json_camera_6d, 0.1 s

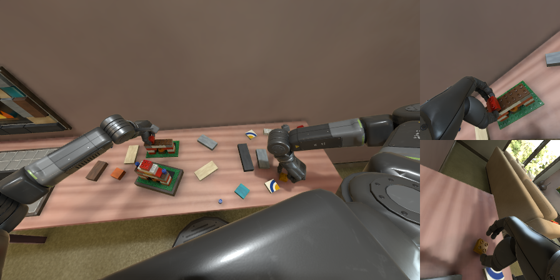R 334 146 651, 0 59 81, 91 34 -25, 43, tips 15 18 124, 23 76 125, 6 76 125, -10 40 66, -22 39 59. L -270 -5 680, 1 58 81, 4 81 -58, 26, tips 15 -25 124, 24 -67 125, 6 -66 126, -10 -42 56, -22 -42 51. Base. Head -20 54. Camera 663, 0 -59 -81
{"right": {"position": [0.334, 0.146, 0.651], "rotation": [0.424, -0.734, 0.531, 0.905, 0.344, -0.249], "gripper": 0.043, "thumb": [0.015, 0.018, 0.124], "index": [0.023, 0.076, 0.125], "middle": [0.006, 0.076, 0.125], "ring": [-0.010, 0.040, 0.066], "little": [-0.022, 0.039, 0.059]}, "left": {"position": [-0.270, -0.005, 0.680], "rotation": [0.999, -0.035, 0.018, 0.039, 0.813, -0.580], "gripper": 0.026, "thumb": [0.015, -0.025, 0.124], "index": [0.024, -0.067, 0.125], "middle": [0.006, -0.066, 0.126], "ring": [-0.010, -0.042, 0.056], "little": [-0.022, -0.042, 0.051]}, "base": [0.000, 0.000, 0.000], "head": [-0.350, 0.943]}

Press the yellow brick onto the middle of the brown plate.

{"right": {"position": [0.336, 0.147, 0.651], "rotation": [0.434, -0.732, 0.525, 0.901, 0.349, -0.259], "gripper": 0.043, "thumb": [0.015, 0.018, 0.124], "index": [0.023, 0.076, 0.125], "middle": [0.006, 0.076, 0.125], "ring": [-0.010, 0.040, 0.066], "little": [-0.021, 0.040, 0.060]}, "left": {"position": [-0.270, -0.005, 0.680], "rotation": [0.999, -0.035, 0.018, 0.039, 0.813, -0.581], "gripper": 0.012, "thumb": [0.017, -0.046, 0.118], "index": [0.023, -0.056, 0.122], "middle": [0.005, -0.055, 0.121], "ring": [-0.010, -0.042, 0.056], "little": [-0.021, -0.042, 0.051]}, "base": [0.000, 0.000, 0.000], "head": [-0.350, 0.943]}
